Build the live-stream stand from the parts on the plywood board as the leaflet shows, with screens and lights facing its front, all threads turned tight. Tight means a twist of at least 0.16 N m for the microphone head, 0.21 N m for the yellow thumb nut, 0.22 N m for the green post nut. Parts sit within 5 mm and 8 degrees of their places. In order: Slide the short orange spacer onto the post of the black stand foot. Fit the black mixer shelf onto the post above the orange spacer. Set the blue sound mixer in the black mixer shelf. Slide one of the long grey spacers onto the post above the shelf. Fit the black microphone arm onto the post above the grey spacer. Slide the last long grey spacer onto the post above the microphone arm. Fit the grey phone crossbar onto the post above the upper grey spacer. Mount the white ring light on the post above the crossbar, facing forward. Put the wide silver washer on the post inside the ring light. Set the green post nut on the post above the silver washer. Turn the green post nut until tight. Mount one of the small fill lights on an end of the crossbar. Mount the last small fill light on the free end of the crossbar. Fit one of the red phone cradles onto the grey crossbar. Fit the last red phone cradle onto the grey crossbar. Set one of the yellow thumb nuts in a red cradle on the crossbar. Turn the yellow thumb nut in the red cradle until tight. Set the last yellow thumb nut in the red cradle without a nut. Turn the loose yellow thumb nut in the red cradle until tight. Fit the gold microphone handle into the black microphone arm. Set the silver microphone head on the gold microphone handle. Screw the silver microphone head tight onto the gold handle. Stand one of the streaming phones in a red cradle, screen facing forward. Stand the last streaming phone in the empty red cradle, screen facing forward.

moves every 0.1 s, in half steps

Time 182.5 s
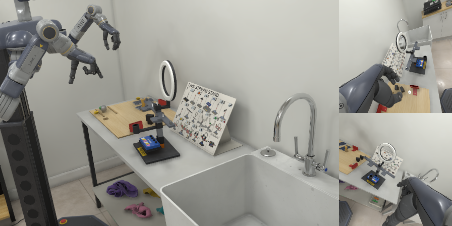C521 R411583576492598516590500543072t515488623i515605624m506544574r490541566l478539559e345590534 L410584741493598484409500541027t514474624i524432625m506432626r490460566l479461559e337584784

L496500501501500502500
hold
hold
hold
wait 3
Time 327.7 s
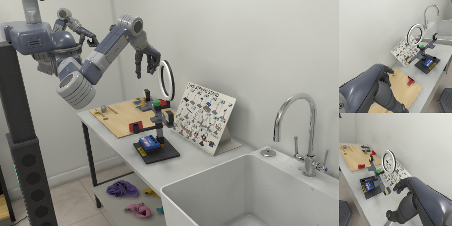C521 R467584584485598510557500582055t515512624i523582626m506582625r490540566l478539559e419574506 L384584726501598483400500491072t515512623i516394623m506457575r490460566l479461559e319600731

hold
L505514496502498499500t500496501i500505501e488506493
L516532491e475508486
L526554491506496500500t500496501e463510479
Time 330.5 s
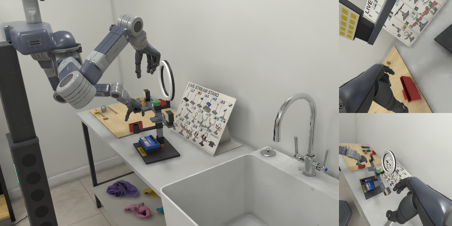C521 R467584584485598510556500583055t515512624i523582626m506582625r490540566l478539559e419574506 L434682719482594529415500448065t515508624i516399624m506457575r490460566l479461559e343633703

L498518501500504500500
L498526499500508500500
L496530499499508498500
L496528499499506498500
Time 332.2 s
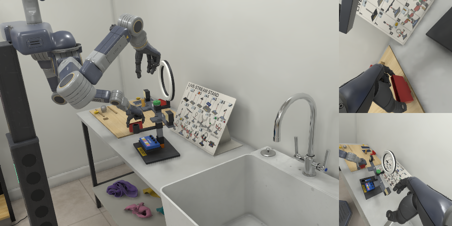C521 R467584584485598510556500583055t515512624i523582626m506582625r490540566l478539559e419574506 L434692719484594530412500453053t515500624i515408625m506457575r490460566l479461559e341634701

Lt501489501i501512501m500500497r500500497l500499498
Lt500485501i501517500l501500497
Lm500500497r500500497l501499497
Lt500484500m500500497r500500497l501499498
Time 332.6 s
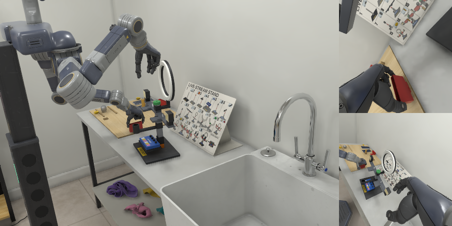C521 R467584584485598510556500583055t515512624i523582626m506582625r490540566l478539559e419574506 L434692719484594530412500453051t515500624i515410625m506457571r490460563l479460556e341634701

Lm500500497l501500498
Lm500500497r500500497l500500498
L498498501
L498488501m500500497r500499497l500500498e501494510
L498474501500502500500
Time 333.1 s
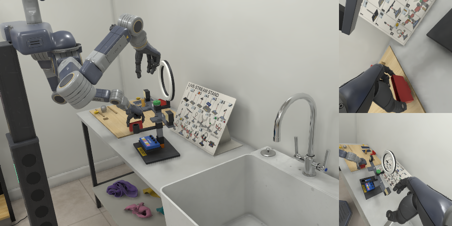C521 R467584584485598510557500583055t515512624i523582626m506582625r490540566l478539559e419574506 L435691719484594530412500453051t515499624i515410625m506456567r490459559l479460553e341634702

L496462499500506500500m500500497r500499498l500499498
L495452497500512500500
L494442493500518500500m500499498r500499498
L491436490500524500500
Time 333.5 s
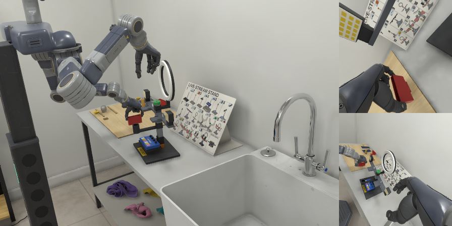C521 R467584584485598510556500583055t515512624i523582626m506582625r490540566l478539559e419574506 L434680718488594532407500463051t515499624i515410625m506456564r490458557l478459552e338632704

L488440487500526500500m500499498l500499499e479482529
L486446481500524500500r499499499e481480528
L485454475500524500500
L484460471500524500500
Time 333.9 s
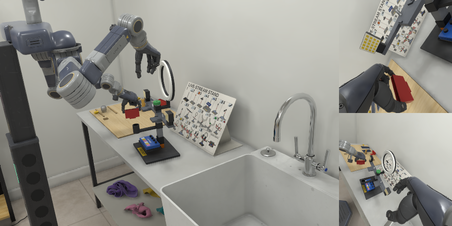C521 R467584584485598510556500583055t515512624i523582626m506582625r490540566l478539559e419574506 L432668713494594534402501481052t515499624i515410625m506455563r490458556l478458551e333628710

L481464468500526500500
L479468462498530501500
L480470458498530501500
L484470459500530500500
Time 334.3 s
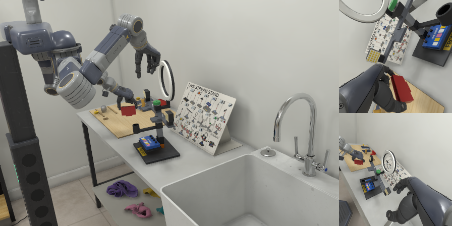C521 R467584584485598510556500583055t515512624i523582626m506582625r490540566l478539559e419574506 L428661705502594534400501504052t515499624i515410625m506455562r490457556l478458551e328624714

L489468460500532500500
L495464460498532501500
L501462460498534501500
L506462461500534500500
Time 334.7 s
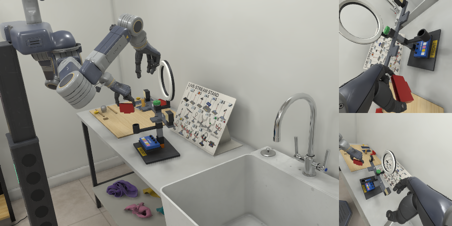C521 R467584584485598510556500583055t515512624i523582626m506582625r490540566l478539559e419574506 L428653696510594532404500529052t515499624i515410625m506455562r490457556l478458551e329619720

L508460462500534500500
L510460462500536500500
L513458465499536498500e535456538
L518458466498534499500
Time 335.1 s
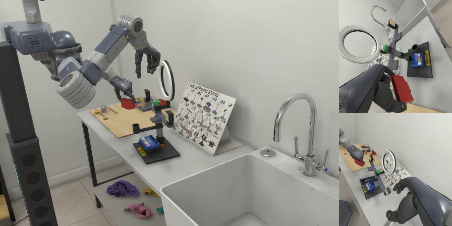C521 R467584584485598510556500583055t515512624i523582626m506582625r490540566l478539559e419574506 L432645687519594529416501554052t515499624i515410625m506455562r490457556l478458551e335611728

L521458469498534501500
L525458470500536500500
L530460473500534500500
L531462477500532500500
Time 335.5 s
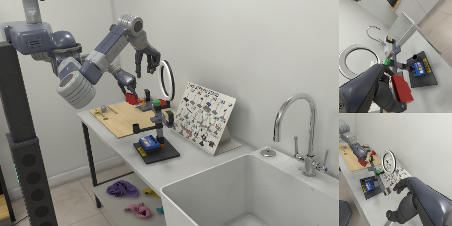C521 R467584584485598510556500583055t515512624i523582626m506582625r490540566l478539559e419574506 L439636681525594523433500574052t515499624i515410625m506455562r490457556l478458551e346601734

L534464480499530498500
L537464486498528499500
L539468491498526501500
L542474495500526500500
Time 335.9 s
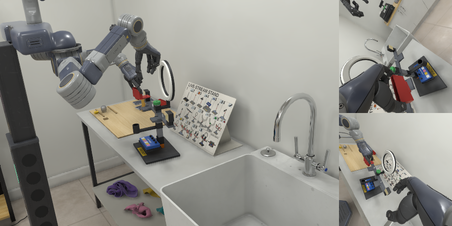C521 R467584584485598510556500583055t515512624i523582626m506582625r490540566l478539559e419574506 L448629678529594516450500587052t515499624i515410625m506455562r490457556l478458551e358595735

L542482495499522498500
L539492498499516498500t499485500r500499500
L529508498500514500500
L520522499500514500500e520504490
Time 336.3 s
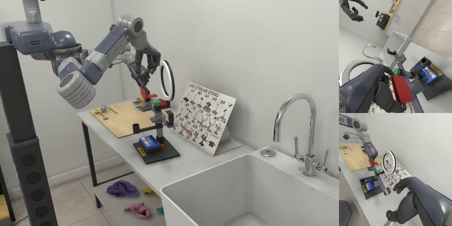C521 R467584584485598510556500583055t515512624i523582626m506582625r490540566l478539559e419574506 L456629677531594512462501592052t514499624i515410625m506455562r490457556l478458551e366593733

L513530501499512498500e510510491
L504532501499508498500
L498520501500504500500
L496504501500502500500
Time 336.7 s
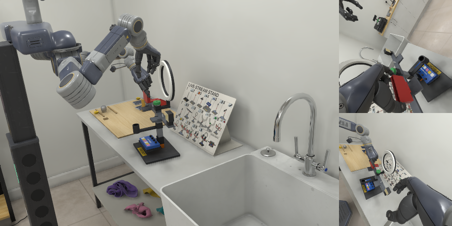C521 R467584584485598510556500583055t515512624i523582626m506582625r490540566l478539559e419574506 L458634677532594510467501594052t514499624i515410625m506455562r490457556l478458551e367595731

hold
Lt501484501
L496500499
L491500496
L483500492
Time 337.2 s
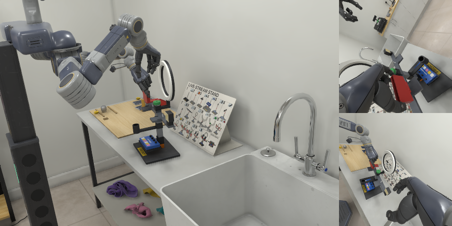C521 R467584584485598510556500583055t515512624i523582626m506582625r490540566l478539559e419574506 L457634676532594510467501594052t514499624i515410625m506455562r490457556l478458551e367596731

L479500491501498498500
L477502492
L479504491
L486508494
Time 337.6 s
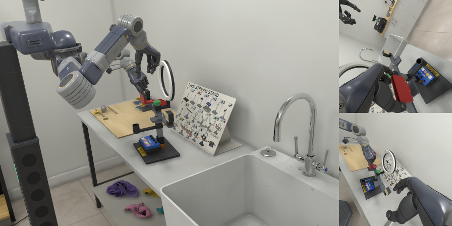C521 R467584584485598510556500583055t515512624i523582626m506582625r490540566l478539559e419574506 L453635674533594511466501594052t514499624i515410625m506455562r490457556l478458551e364597732

L491508496
L496504499
L498504501
L498504501
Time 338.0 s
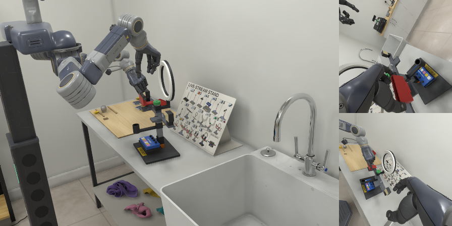C521 R467584584485598510556500583055t515512624i523582626m506582625r490540566l478539559e419574506 L452636674533594511466501594052t514499624i515410625m506455562r490457556l478458551e363598732

L498502501
L499500502
L497500503
L494500502
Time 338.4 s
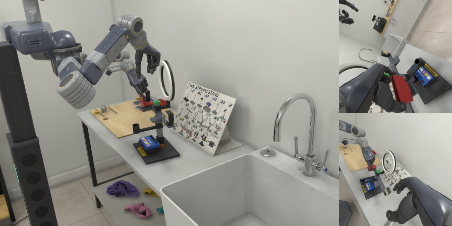C521 R467584584485598510556500583055t515512624i523582626m506582625r490540566l478539559e419574506 L453637674533594511466501594052t514499624i515410625m506455562r490457556l478458551e363598732

L493500498
L495500495t502485500
L499500498
hold
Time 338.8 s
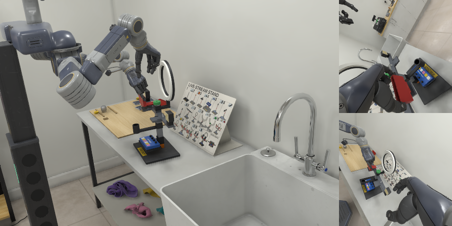C521 R467584584485598510556500583055t515512624i523582626m506582625r490540566l478539559e419574506 L452637674533594511466501594052t515499624i515410625m506455562r490457556l478458551e363599732

L498504501
L496508501
L497510503e499498502
L496510501
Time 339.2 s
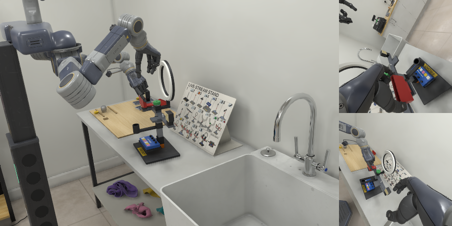C521 R467584584485598510556500583055t515512624i523582626m506582625r490540566l478539559e419574506 L453639674533594511466501594052t516499624i515410625m506455562r490457556l478458551e363599732

L496510501
L496510501
L498508501
Lt499485501
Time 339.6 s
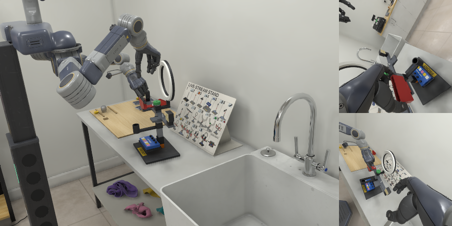C521 R467584584485598510556500583055t515512624i523582626m506582625r490540566l478539559e419574506 L452641674533594511466501594052t516499624i515410625m506455562r490457556l478458551e363600731

hold
hold
Lt501488501i501511501
Lt500496500i500504500
Lt501501500i500499500
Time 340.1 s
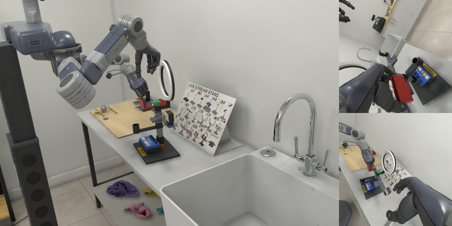C521 R467584584485598510556500583055t515512624i523582626m506582625r490540566l478539559e419574506 L452641674533594511466501594053t514500624i515409625m506455562r490457556l478458551e363600731

Lt501502500i500498500
Lt500503500i500497500
Lt500504500i500496500
Lt500504500i500494500m500501505r500502503l501502502
Lt500502500m500501506r500501503l501503503
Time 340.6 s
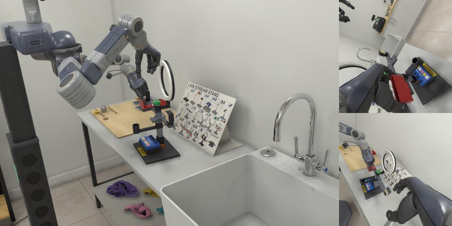C521 R467584584485598510556500583055t515512624i523582626m506582625r490540566l478539559e419574506 L453642674533594511466501594060t515505624i515404625m506456563r490457556l478459551e363600731

Lm500499507r500502506l501502506
Lm500500506r500501504
L496496499m500500505l500500503
L494490500m500501504r500500502l500500502
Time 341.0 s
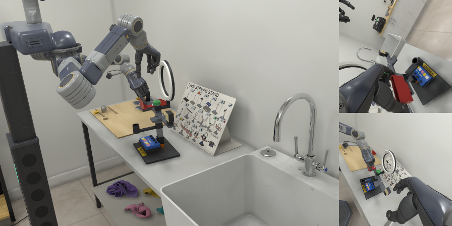C521 R467584584485598510556500583055t515512624i523582626m506582625r490540566l478539559e419574506 L452641674533594511466501594062t515505624i515401625m506456572r490459562l479461557e363600731

L489480499r500500502l500500502
L487472497r500500502
L486466495r500500502
L484460496l501500501
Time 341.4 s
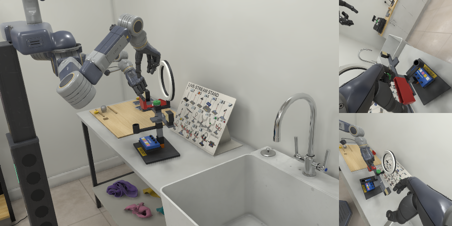C521 R467584584485598510556500583055t515512624i523582626m506582625r490540566l478539559e419574506 L450636673533594511466501594062t515505624i515401625m506456574r490459564l478461559e362598732

L482456497
L482462497r500501501
L487472497
L491486498
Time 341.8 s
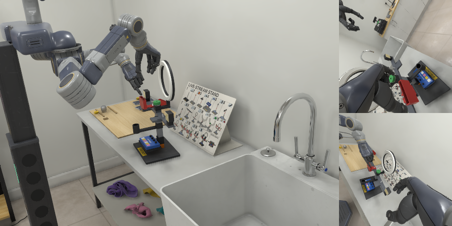C521 R467584584485598510556500583055t515512624i523582626m506582625r490540566l478539559e419574506 L447628672533594511466501594062t515505624i515401625m506456574r490460566l479461560e362595734

hold
hold
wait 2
B499501499
B497506495
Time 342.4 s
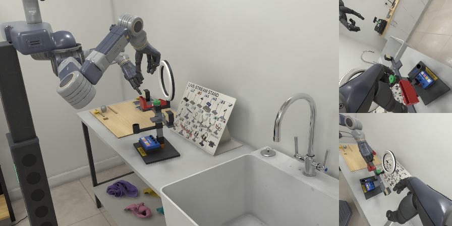C521 R467584584485598510557500582055t515512624i523582626m506582625r490540566l478539559e419574506 L447628672533594511466501594062t515505624i515401625m506456574r490460566l479461560e362594734

B495513489
B492521483
B490527477
B487534472
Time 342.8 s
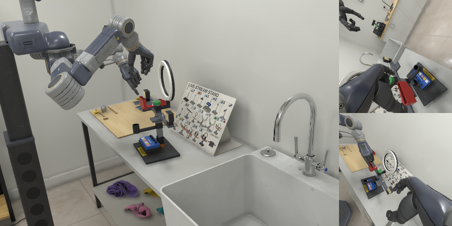C521 R458584584486598510561500580055t515512624i523582626m506582625r490540566l478539559e406574508 L443628673533594509471501596062t515505624i515401625m506456574r490460566l479461560e360594739

B485540467
B483545463
L498498501 B482550459
B481555455
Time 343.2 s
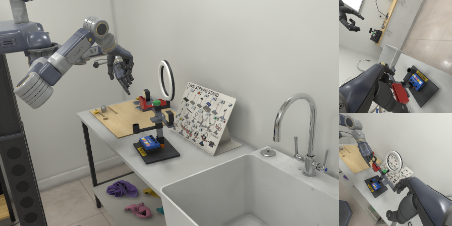C521 R438584585487598512569500572055t515512624i523582626m506582625r490540566l478539559e379574516 L434627675534594506482501598062t515505624i515401625m506456574r490460566l479461560e359594751

B479558451
B478561449
B478564448
B477566446
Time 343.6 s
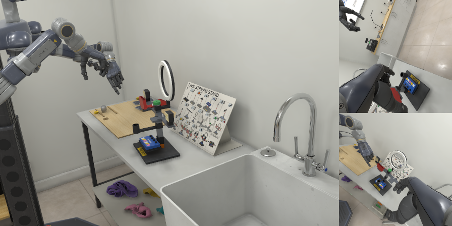C521 R412584591489598514580500561055t515512624i523582626m506582625r490540566l478539559e342574532 L421627681535594500498501600062t515505624i515401625m506456574r490460566l479461560e359594767

B477566445
B477566445
B477566446
B477564447
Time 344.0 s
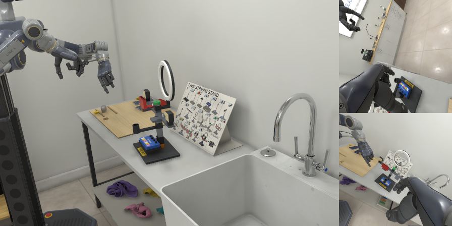C521 R385584602492598515589500546055t515512624i523582626m506582625r490540566l478539559e306574556 L409627689534594494515501599062t515505624i515401625m506456574r490460566l479461560e363594784

B478562449
B479559452
B480555455
B482550458
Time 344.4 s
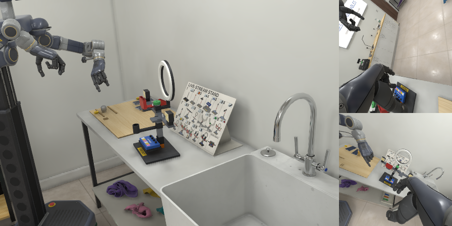C521 R362584616494598516595500532055t515512624i523582626m506582625r490540566l478539559e277574582 L399627698533594489529501596062t515505624i515401625m506456574r490460566l479461560e367594798

B483546462
B485541466
B487534471
B489528477
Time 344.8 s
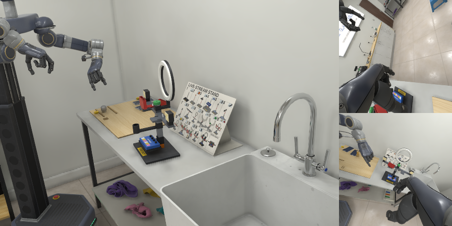C521 R348584628496598517598500522055t515512624i523582626m506582625r490540566l478539559e260574602 L393627705532594486539501592062t515505624i515401625m506456574r490460566l479461560e372594808

B492522482
B494515488
B497507494
hold
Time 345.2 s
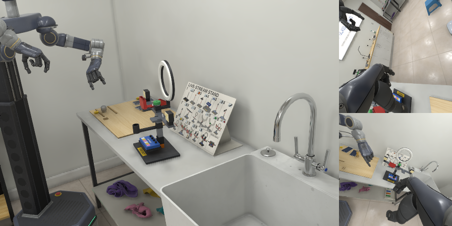C521 R343584633496599517598500518055t515512624i523582626m506582625r490540566l478539559e254574611 L391627709531594484543501590062t515505624i515401625m506456574r490460566l479461560e374594812

hold
hold
hold
L497498505499500498500
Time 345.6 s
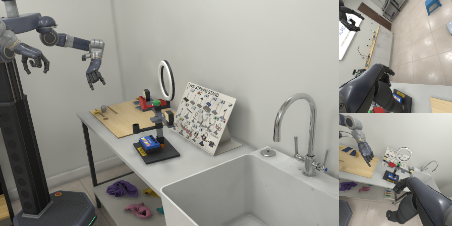C521 R343584631496598517598500518055t515512624i523582626m506582625r490540566l478539559e253574611 L391627707531594485543501590062t515505624i515401625m506456574r490460566l479461560e374594812

Le502492501
hold
hold
hold
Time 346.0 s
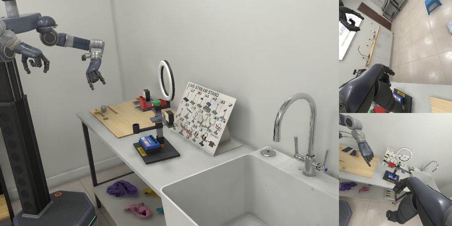C521 R342584632496598517598500518055t515512624i523582626m506582625r490540566l478539559e253574611 L391627708532594484543501590062t515505624i515401625m506456574r490460566l479461560e375593812

R498502501 L498502501
R497508503e502508499 L499508502e500510500
R497518505e502518499 L497518503e500520500
R497526505e504528499 L497528503e500530500
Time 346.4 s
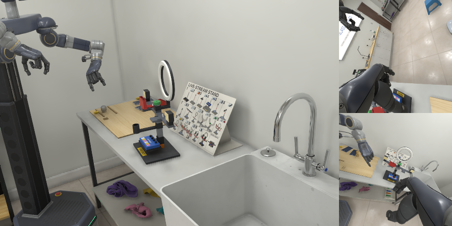C521 R342586632496598517598500518055t515512624i523582626m506582625r490540566l478539559e253576611 L391630708532594484543501590062t515505624i515401625m506456574r490460566l479461560e375595812

R499536502e502538499 L499536502e500536500
R499546502e500544500 L501546502e498544501
R499548502e500546500 L499548502e498546501
R499544502e502544499 L499544502e500544500
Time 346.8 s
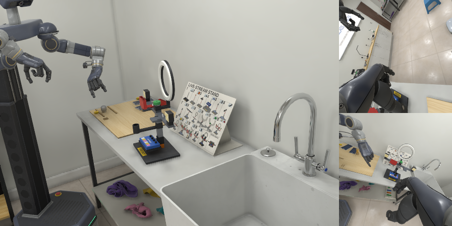C521 R343596632496598517598500518055t515512624i523582626m506582625r490540566l478539559e253586611 L391640708532594485543500590062t515505624i515401625m506456574r490460566l479461560e374605812

R497540503e502540499 L499540502e500542500
R497538503e502540499 L499538502e500540500
R499536502e502538499 L497536503e500538500
R499534502e504534499 L497534503e502536499
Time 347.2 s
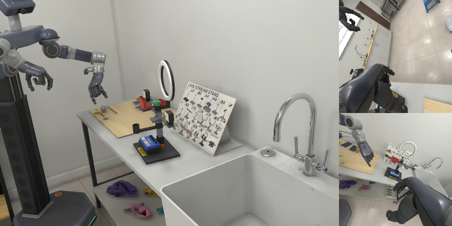C521 R342605632496598517598500518055t515512624i523582626m506582625r490540566l478539559e253595611 L391648708532594484543501590062t515505624i515401625m506456574r490460566l479461560e374614812

R499536502e502538499 L499538502e502540499
R499540502e502542499 L498540501e501542498
R499542502e502542499 L498542501e499542498
R497538503e502540499 L499538502e500540500
